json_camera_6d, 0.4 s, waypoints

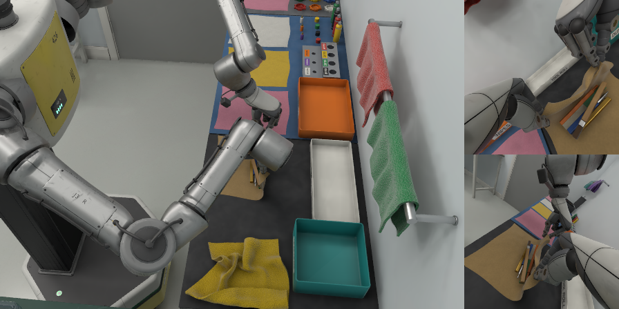R 88 34 1185, 0 63 78, 12 -77 62, 0, tips 17 43 136, 18 57 136, 7 48 68, -11 46 60. L 102 -72 1308, 3 65 76, -97 -15 16, 0, tips 17 -40 136, 18 -54 135, 7 -49 68, -12 -47 60. Base. Camera 1036, 0 -64 -77
{"right": {"position": [0.088, 0.034, 1.185], "rotation": [-0.993, -0.093, 0.076, 0.120, -0.772, 0.624], "gripper": 0.000, "thumb": [0.017, 0.043, 0.136], "index": [0.018, 0.057, 0.136], "middle": [0.007, 0.048, 0.068], "ring": [-0.011, 0.046, 0.060]}, "left": {"position": [0.102, -0.072, 1.308], "rotation": [-0.221, 0.745, -0.629, -0.975, -0.151, 0.163], "gripper": 0.000, "thumb": [0.017, -0.040, 0.136], "index": [0.018, -0.054, 0.135], "middle": [0.007, -0.049, 0.068], "ring": [-0.012, -0.047, 0.060]}, "base": [0.000, 0.000, 0.000]}

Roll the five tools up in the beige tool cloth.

{"right": {"position": [0.068, 0.039, 1.192], "rotation": [-0.993, -0.095, 0.076, 0.121, -0.772, 0.624], "gripper": 0.000, "thumb": [0.020, 0.065, 0.127], "index": [0.022, 0.036, 0.127], "middle": [0.007, 0.049, 0.068], "ring": [-0.011, 0.046, 0.060]}, "left": {"position": [0.085, -0.072, 1.311], "rotation": [-0.221, 0.746, -0.629, -0.975, -0.151, 0.163], "gripper": 0.000, "thumb": [0.019, -0.064, 0.127], "index": [0.022, -0.035, 0.126], "middle": [0.007, -0.048, 0.068], "ring": [-0.012, -0.047, 0.060]}, "base": [0.000, 0.000, 0.000]}
